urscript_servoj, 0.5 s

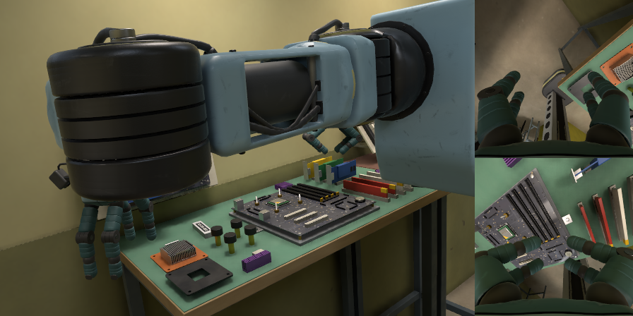R joints 92 48 -92 113 -85 82 3, 433 -122 114, 0 15 -99, -47 -87 -13, 30, tips 19 -23 109, 19 24 109, -19 23 109, -19 -23 109. L joints 90 108 -88 123 -89 92 -30, 316 454 114, -1 1 -100, 70 -72 -1, 100, tips 19 58 131, 19 -58 131, -19 -58 131, -19 58 131. Torso joints 689. Base. Camera -227 592 350, 82 -54 -22, -57 -82 -11
servoj([1.6101, 0.8320, -1.5988, 1.9646, -1.4853, 1.4235, 0.0440]) # right
rq_move(186) # right
set_thumb([0.019, -0.023, 0.109]) # right
set_index([0.019, 0.024, 0.109]) # right
set_middle([-0.019, 0.023, 0.109]) # right
set_ring([-0.019, -0.023, 0.109]) # right
servoj([1.5626, 1.8768, -1.5358, 2.1509, -1.5602, 1.5974, -0.5263]) # left
rq_move(27) # left
set_thumb([0.019, 0.058, 0.131]) # left
set_index([0.019, -0.058, 0.131]) # left
set_middle([-0.019, -0.058, 0.131]) # left
set_ring([-0.019, 0.058, 0.131]) # left
set_torso([0.689])
set_base([0.000, 0.000, 0.0000])

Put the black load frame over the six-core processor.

servoj([1.6296, 1.1466, -1.5762, 1.9581, -1.5025, 1.5711, -1.1760]) # right
servoj([1.4570, 1.6827, -1.6229, 2.2954, -1.6756, 1.4395, -0.7541]) # left
rq_move(26) # left
set_torso([0.691])
set_base([0.000, 0.000, 0.0001])
